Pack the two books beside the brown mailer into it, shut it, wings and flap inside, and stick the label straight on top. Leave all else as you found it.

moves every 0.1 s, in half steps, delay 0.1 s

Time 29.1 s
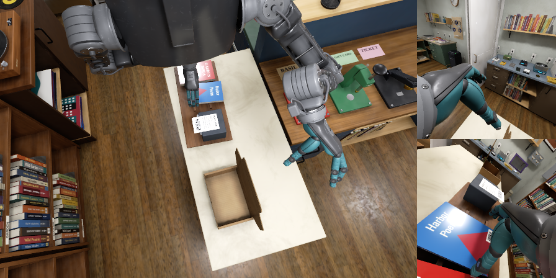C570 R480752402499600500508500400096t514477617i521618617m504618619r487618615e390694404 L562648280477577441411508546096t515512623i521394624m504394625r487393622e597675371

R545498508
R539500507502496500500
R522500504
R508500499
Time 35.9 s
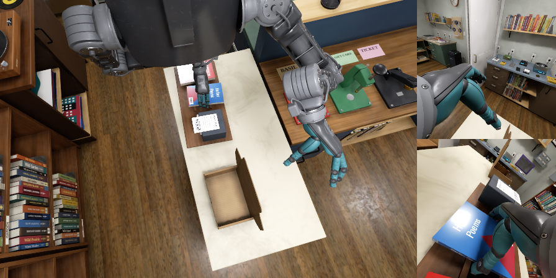C570 R490761403499600501511501401096t516480616i521608623m504604625r487605621e401696405 L562648280476577441412508546096t515512623i521394624m504394625r487393622e597675371

Rt500496498
Rt501500500i500498500m500498500
Rt503499501
Rt501501502
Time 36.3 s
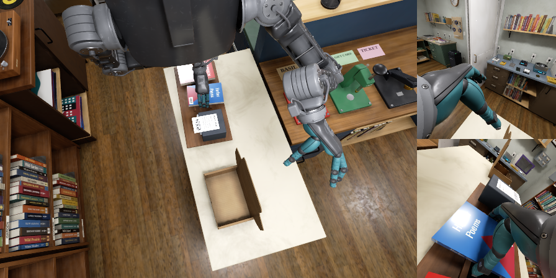C570 R490761403499600501512501401096t514478616i521606624m504603625r487604622e401696405 L562648280476577441412508546096t515512623i521394624m504394625r487393622e597675371

Rt500500502
Rt500503503i500501500
Rt500502502
Rt501503502
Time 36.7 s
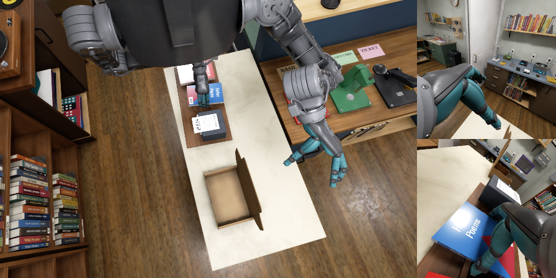C570 R490761403499600501512501401096t516478618i521606623m504603625r487604622e401696405 L562648280476577441412508546096t515512623i521394624m504394625r487393622e597675371

R500500500t500504501m500499501
Rt502504500
hold
Rt500505500m500497500
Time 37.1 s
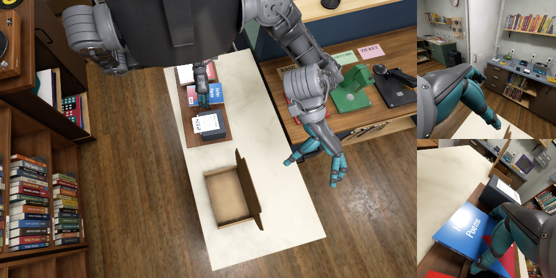C570 R490760403499600501512501401096t517480618i521607623m504604625r487604621e401696405 L562648280476577441412508546096t515512623i521394624m504394625r487393622e597675371

Rt498505501
Rt498506502
Ri500498501
Rt499503501
Rt501501499m500495500
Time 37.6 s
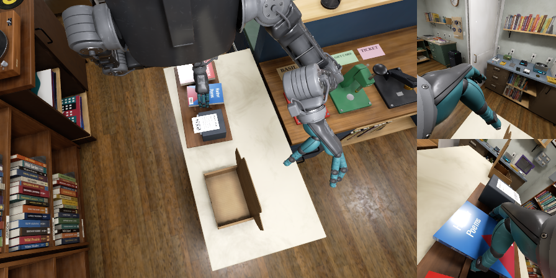C570 R490761403499600501512501401096t517483619i521608623m504605625r487605621e401696405 L562648280476577441412508546096t515512623i521394624m504394625r487393622e597675371

Rt504502500i500497501m500495501r500498501
Ri500497501
Rt502503501i500497501r500499500
Ri500497501m500496500
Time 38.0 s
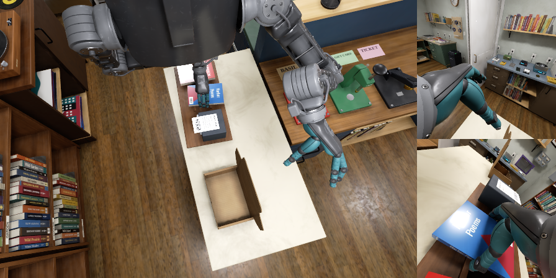C570 R490761403499600501511501401096t520482618i521607623m504604625r487604622e401696405 L562648280476577441412508546096t515512623i521394624m504394625r487393622e597675371

Rt500502500
Rt499503501
Rt499503501i500496501m501496500
Rt497503502
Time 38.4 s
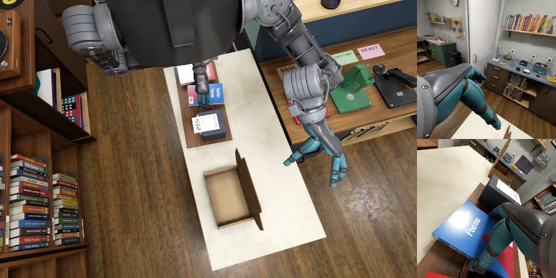C570 R490761403499600501512501401096t520482618i521606623m504603625r487604622e401696405 L562648280476577441412508546096t515512623i521394624m504394625r487393622e597675371

Rt498503501
Rt498503501
Rt498503501m500496501
Rt497503501
hold
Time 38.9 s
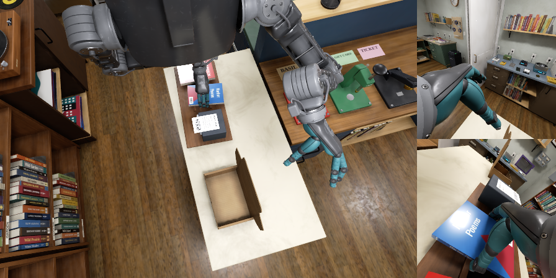C570 R490761403499600501511501401096t519482618i521605624m504603625r487604622e401696405 L562648280476577441412508546096t515512623i521394624m504394625r487393622e597675371

Rt495504501i500498501
Rt496504501
Rt495504501
hold
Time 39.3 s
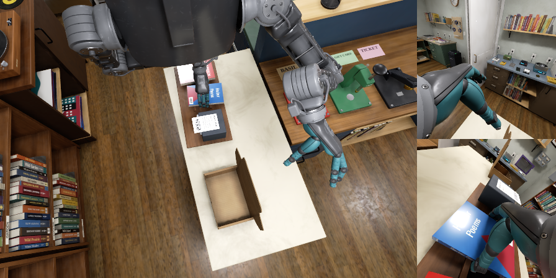C570 R490761403499600501511501401096t516482618i521606624m504603625r487604621e401696405 L562648280477577441412508546096t515512623i521394624m504394625r487393622e597675371

Rt496504500
Rt495504500
Rm500495500
Rt496503500i501497501
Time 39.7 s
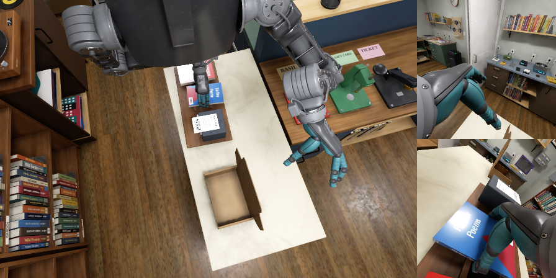C570 R490761403499600501511501401096t513482618i521606624m504604625r487605621e401696405 L562648280476577441412508546096t515512623i521394624m504394625r487393622e597675371

Rt498503500r500499501
Rt497504500
hold
Rt498503500
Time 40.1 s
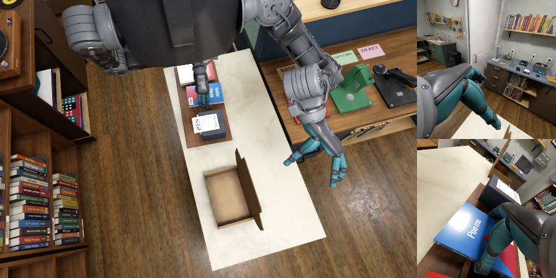C570 R490761403499600501511501401096t511483617i522606624m504604625r487606622e401696405 L562648280476577441412508546096t515512623i521394624m504394625r487393622e597675371

Rt499502500m500494500r500497501
Rt498503501i500497501m500493501
Rt499503501
Rt499503500
Rt500503500r500497500
Rt498504500i499497500
Rt499504500m500493500
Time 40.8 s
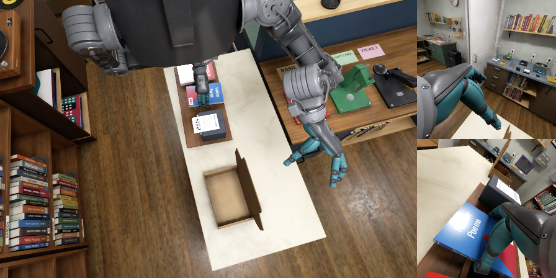C570 R490761403499600501512501401096t512483618i522606623m504604625r487605622e401696405 L562648280476577441412508546096t515512623i521394624m504394625r487393622e597675371

Rt498503500
Rt497504501m500492501r501496501
Rt498504501m500492501
Rt498503500i500498501
Rt497505501m500492501
Rt499505501
Rt499504501m500491501
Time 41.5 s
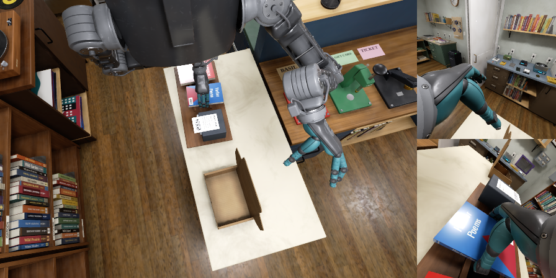C570 R490761403499600501511501401096t512483618i521606623m504604625r487604622e401696405 L562648280476577441412508546096t515512623i521394624m504394625r487393622e597675371

Rt498505501i500498501r500496501
Rt498505501
Rt498505501
Rt497506501i501498501m501491501
Rt498506502r501496501
Rt499505501
Rt497506501
Rt498506501
hold
Rt499505501i500497501
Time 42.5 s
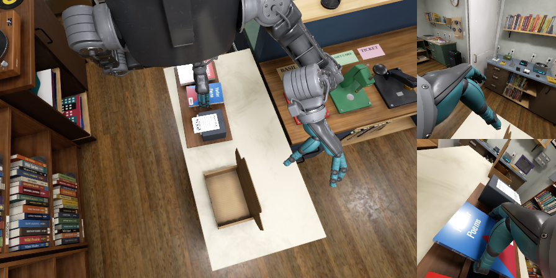C570 R490761403499600501511501401096t512483618i522606624m504603625r487604622e401696405 L562648280476577441412508546096t515512623i521394624m504394625r487393622e597675371

Rt498506501r500496501
Rt499506501
hold
Rt497506501
Rt499506502i499497501
Rt499506501
Rt498507502
Rt497506501m500490500
Rt496506501
Rt498506501
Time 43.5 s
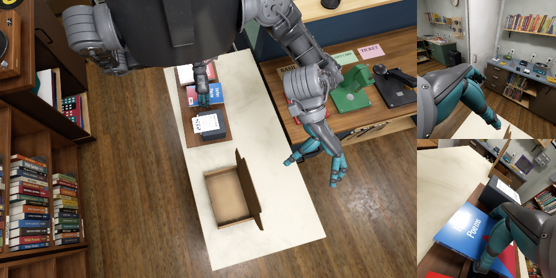C570 R490761403499600501511501401096t513483618i521606624m504603625r487604622e401696405 L562648280477577441412508546096t515512623i521394624m504394625r487393622e597675371

Rt498506501i500497501
Rt499505501
Rt497506501
Rt498506502
Rt498506501
Rt497506501
Rt498506501
Rt498505501i501497501m500491501
hold
Rt497506501
Rt498506501
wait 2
Rt497506501
Rt498506501
Rt498505501
Rt497506501i500497500r501497500
Rt498506501
hold
Rt497506501
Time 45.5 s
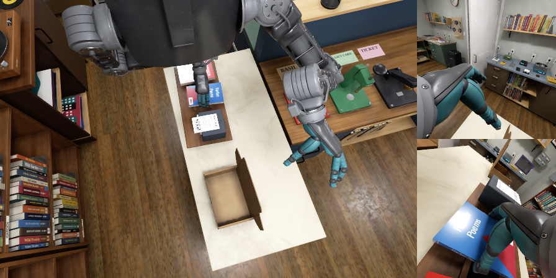C570 R490761403499600501511501401096t512483618i521605623m504603625r487604621e401696405 L562648280476577441412508546096t515512623i521394624m504394625r487393622e597675371

Rt498506502i500499501r500497501
Rt498506501
Rt497506501i499499501
Rt498507501m501490501
hold
Rt499505501i500498501
Rt497506502
Rt498506502
Rt498506501
Rt497506501
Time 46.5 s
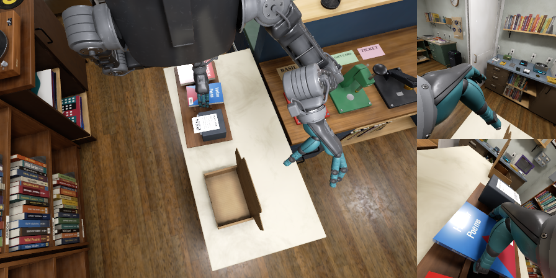C570 R490760403499600501511501401096t512483618i521607624m504603625r487604622e401696405 L562648280476577441412508546096t515512623i521394624m504394625r487393622e597675371

Rt498506501
Rt498509503i500495502m500488500r500495501
Rt497502496i500501498m500495501r500501500
Rt496502497i500502498r500502500
Rt498502497i500502497m500496501r501503500
Rt501500498i500503498m500496501
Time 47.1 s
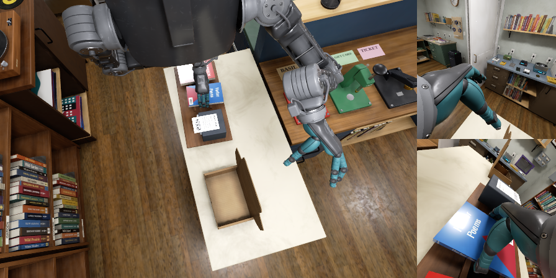C570 R490761403499600501512501401096t511484616i521608622m504605625r487606622e401696405 L562648280476577441412508546096t515512623i521394624m504394625r487393622e597675371

Rt501500499r500501500
Rm501496500
Rt499500499
Rt501500499m501497500r500501499
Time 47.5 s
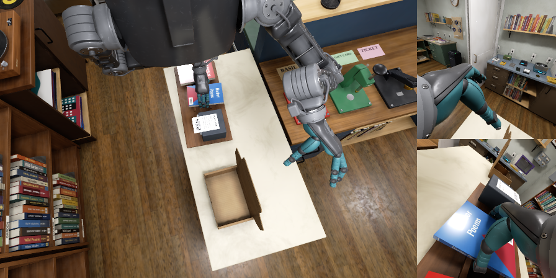C570 R490761403499600501512501401096t514484616i521610621m504605625r487607622e401696405 L562648280476577441412508546096t515512623i521394624m504394625r487393622e597675371

Ri500500501m500497501
Rt496501500
Rt495502500m500498500
Rt496502500m500498500
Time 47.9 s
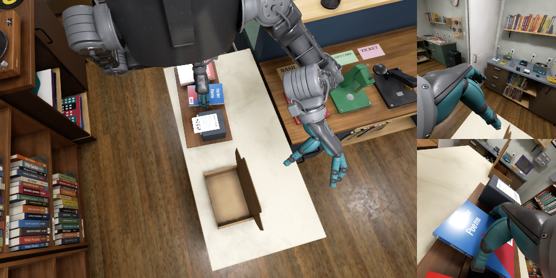C570 R490761403499600501512501401096t518484616i521610621m504605625r487608621e401696405 L562648280476577441412508546096t515512623i521394624m504394625r487393622e597675371

Rt499501500
Rt499500500
Rt501500500m500497501
Rt499501501
Rt499501500
Rt501501500
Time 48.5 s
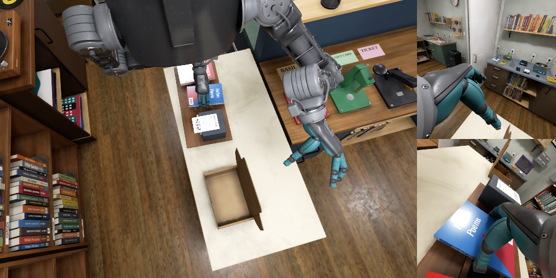C570 R490761403499600501512501401096t514484616i521610622m504607625r487608621e401696405 L562648280476577441412508546096t515512623i521394624m504394625r487393622e597675371

Rt499502500m499498500
Rt498501499
Rt497501500
Rt499502501
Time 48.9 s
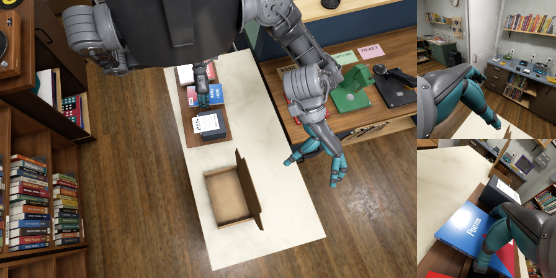C570 R490761403499600501512501401096t514485616i521610622m503607625r487608621e401696405 L562648280477577441412508546096t515512623i521394624m504394625r487393622e597675371

Rt502501501
Rt499502500
Rt499502500i500500499
Rt499501499m501497500
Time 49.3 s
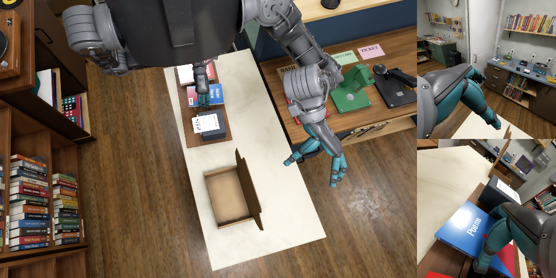C570 R490761403499600501512501401096t514486617i521610621m503608625r487608621e401696405 L562648280476577441412508546096t515512623i521394624m504394625r487393622e597675371

Rt503500500m501497501
Rt501501500
Rt499502501
Rt497502501i500500501m500496501
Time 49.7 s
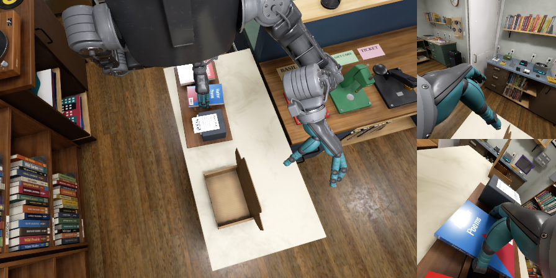C570 R490761403499600501512501401096t516486617i521610621m504608625r487609621e401696405 L562648280476577441412508546096t515512623i521394624m504394625r487393622e597675371

Rt497502501
Rt498501500
Rt496502500
Rt498502500
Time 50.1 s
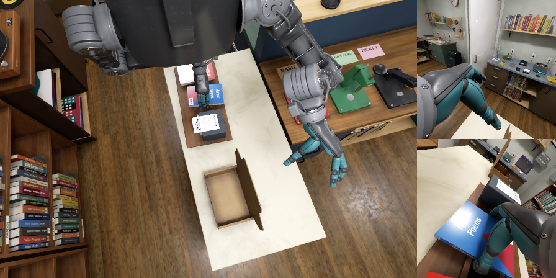C570 R490760403499600501511501401096t514486617i521611621m504608625r487609621e401696405 L562648280477577441412508546096t515512623i521394624m504394625r487393622e597675371

Rt496502500
Rt499502500i500499500
Rt497503500m501495500
Rt500503501r500499501
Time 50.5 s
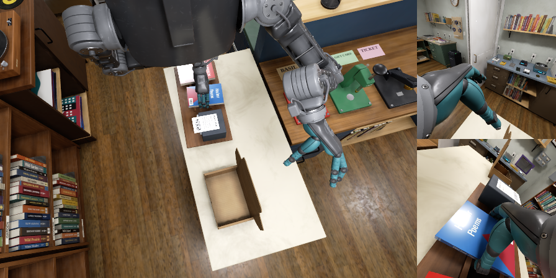C570 R490761403499600501511501401096t512487617i521610621m504608624r487609621e401696405 L562648280476577441412508546096t515512623i521394624m504394625r487393622e597675371

Rt498503500
Rt500503501
Rt500502500
Rt500503501m500494501
Rt500502500r500498500
Rt499503501
Rt500503500
Rt499504501
Rt500503500
Rt499504501
Rt499503500r499498501
Rt499504501
Rt499503500
Rt499504501
Rt499503501m500494502
Rt499504502m500493502r500498500
Rt499503501
Rt499504501
Rt499503500
Rt499504500r501499501
Rt499503500
Rt498503500
Rt499503500m501493501
Rt498503500
Rt500503501m501493500r500498500
Rt498503500m500493500
Rt500503501
Rt498504501
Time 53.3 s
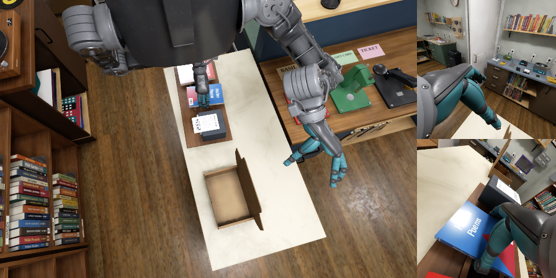C570 R490761403499600501511501401096t512486618i521610621m504607625r487608621e401696405 L562648280477577441412508546096t515512623i521394624m504394625r487393622e597675371

Rt500504501
Rt500503500
Rt499504501
Rt499503500
Rt499504501
Rt499503500
Rt499504501m500493501
Rt499503500r500499501
Rt498503500
Rt499503500
Rt498503501m501493502
Rt499503501
Rt498504501
Rt500504501
Rt498504501
Rt500504501
Rt498504500m500493501
Rt503480490i500516489m500519486r500520486
Rt504476485i500520486m500525479r500529477
Rt503477484m500526479r501522482
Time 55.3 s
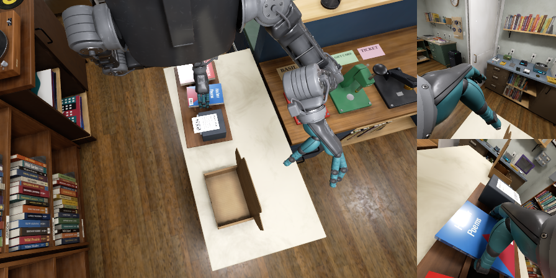C570 R490760403499600501511501401096t512485618i521612620m504609624r487611620e401696405 L562648280476577441412508546096t515512623i521394624m504394625r487393622e597675371

Rt500487490m500511491r500508493
Rt499496496m500501500r500498501
Rt501499499
Rt500499500m500498502
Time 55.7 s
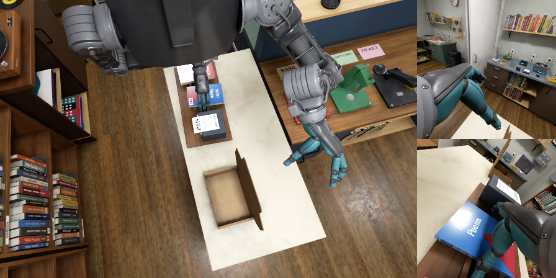C570 R490761403499600501511501401096t515464606i521630607m504632606r487632603e401696405 L562648280476577441412508546096t515512623i521394624m504394625r487393622e597675371

Rm500499501
hold
Rt500505506i500490508m500492508r500492508
R500500504t500512510i500487510m500488510r500488511
R499500506i500487510m500488510r500488510
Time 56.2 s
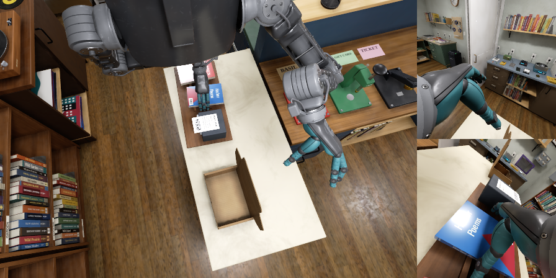C570 R490761403499600501511501401096t515466609i521626611m504627611r487628608e401696405 L562648280476577441412508546096t515512623i521394624m504394625r487393622e597675371

Rt501511508i500487509m500487509r500487509
Ri500488507m500488507r500487508
Rt501510506i500493504m500495503r500494503
Rt502511506i500498501m500495503r500494503
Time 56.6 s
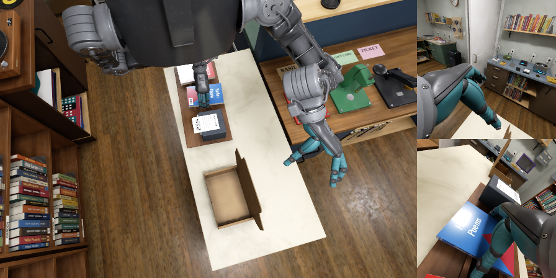C570 R490760404499600503511503401096t513469613i521611622m504611623r488611620e401696405 L562648280476577441412508546096t515512623i521394624m504394625r487393622e597675371

Rt502513507m500497502
Rt502513507
Ri500497501m500499500
Rt502514505i500490504m500495501r500498500
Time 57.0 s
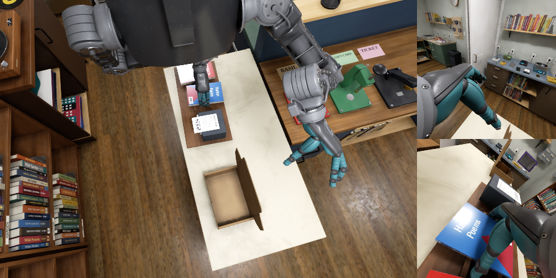C570 R490760404498600503511504401096t515480620i521610622m504608625r488608621e401696405 L562648280477577441411508546096t515512623i521394624m504394625r487393622e597676371

Rt501523505i500482506m500490502r500492500
hold
Rt500520504i499483505m500492501r500495501
Rt499517503i500485504m500494500r500495502
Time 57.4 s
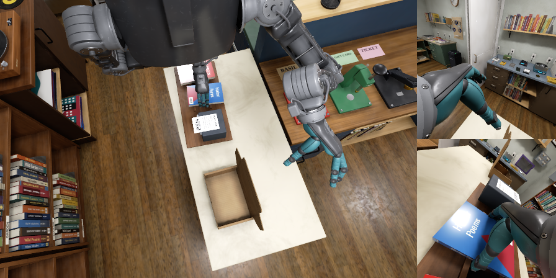C570 R490760404499600501511501401096t516484621i521608623m504605626r487605620e401696405 L562648280477577441412508546096t515512623i521394624m504394625r487393622e597675370

Rt498515503i500486504m500495500
Rt498514503i500487504r500496501
R500502500t498512502i500488504m500496500r500498501
R500498502t498511502
R500494500t497510502
R500486500t497509502i500489503
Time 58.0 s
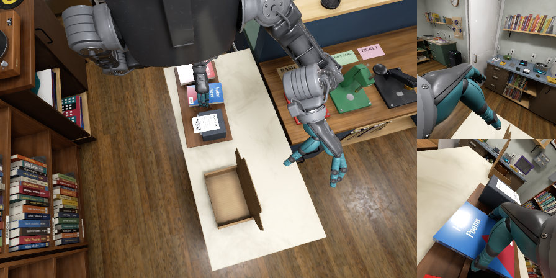C570 R490760404499600500512500401096t516484621i521608623m504605625r487605622e401696405 L562648280476577441412508546096t515512623i521394624m504394625r487393622e597675371

R500480500r501498501
R500474500i500490503
R498476500t499508502i500493503m501496501
Rt499505501i500497501m501497500r500499500
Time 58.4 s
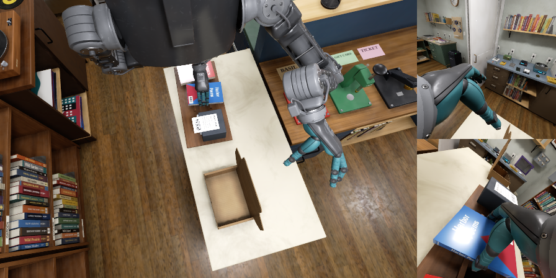C570 R490756404499600501512501401096t514484621i521604625m504605625r488606622e400696406 L562648280476577441412508546096t515512623i521394624m504394625r487393622e597675371

R500494502t499504500i500499500
Rt499502500r500499500
Rt499504501i499496501m500495501r500497501
R500500500t499511503i499493502m500493501r500496501
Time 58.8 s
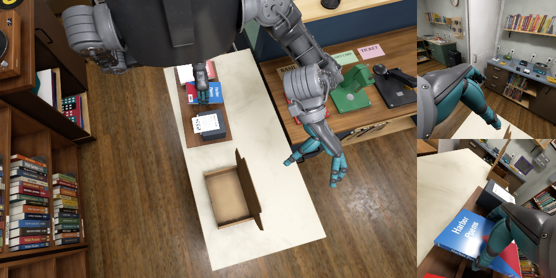C570 R490754404499600501512501401096t514484620i522605624m504606625r488607621e400696406 L562648280476577441412508546096t515512623i521394624m504394625r487393622e597675371

R500506500496500500500t499517504i499491503m500492501r500495501
R500514500494500501500t499512503i499494502m501493501r500497501
R500516502492500499500t499506501i500496501m501495500r500498501
R500516500494500499500t501501500i500497501m500497500
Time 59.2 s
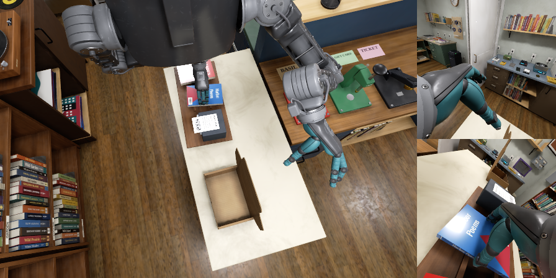C570 R490756404499600498512498401093t514493623i520599626m504602625r488603622e400696406 L562648280476577441412508546096t515512623i521394624m504394625r487393622e597675371

R500520502t502497499i501500500r500502499
R500520500t502497500i501501500m500499501r500502499e505506491
R498520500t501497500i501501500
R498520498t501497500
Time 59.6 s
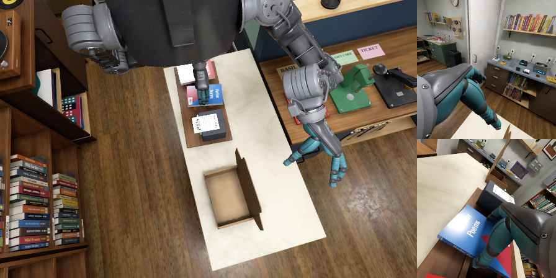C570 R490757404500600494511494401096t515488622i520600626m503603624r488605622e402696406 L562648280476577441411508546096t515512623i521394624m504394625r487393622e597675371

R498520498t500497499i501506498m501504500r500502499
Rt500500501i501507498m501505501
Ri502508497
R497518494i502506498m502504501
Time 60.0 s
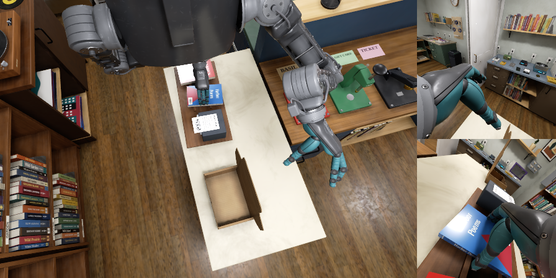C570 R490757404500600493511493401096t515485622i520606624m503606624r488607621e402696406 L562648280476577441411508546096t515512623i521394624m504394625r487393622e597675371

Rm502504501
R500500498500500500500i501500500m502505501
Ri500497501
Ri499497501
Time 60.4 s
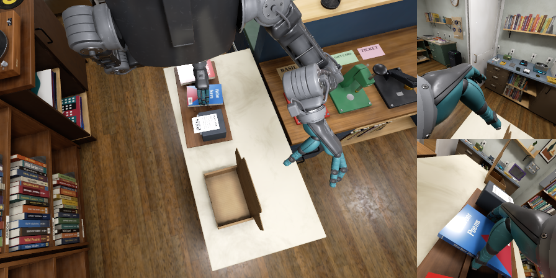C570 R490757404500600491511491401096t515486623i522609623m505610625r488608621e402696406 L562648280477577441412508546096t515512623i521394624m504394625r487393622e597676370

Rm500498500
Rm499497500
R500500500t500497498i500504497m499502497r500505498
R500500498504500500500t500490494i500513491m499511492r500512493
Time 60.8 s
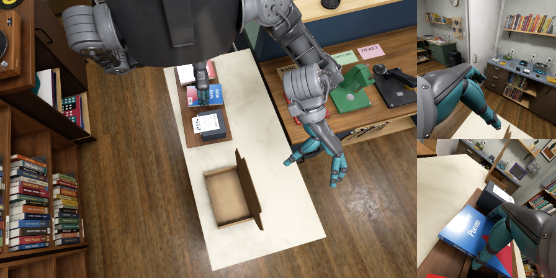C570 R490757404500600493511493401096t515486622i521608623m504609624r488608620e402696406 L562648280476577441412508546096t515512623i521394624m504394625r487393622e597675370

R497500494506502499500t500488493m500512491
R497500492508504501500t498491495i500508495m500508495
R497500492508504501500t500496497m500502499
R499498492508504499500
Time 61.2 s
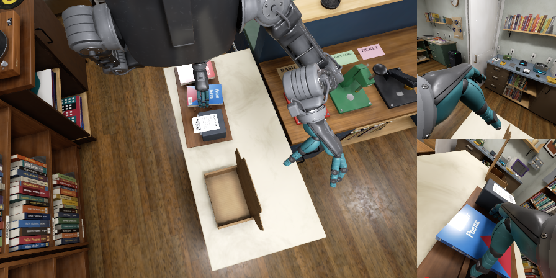C570 R490757403499600498509498400096t514475616i521619615m504620617r487619614e401696406 L562648280476577441412508546096t515512623i521394624m504394625r487393622e597675370

R497498492506502499500
hold
hold
hold
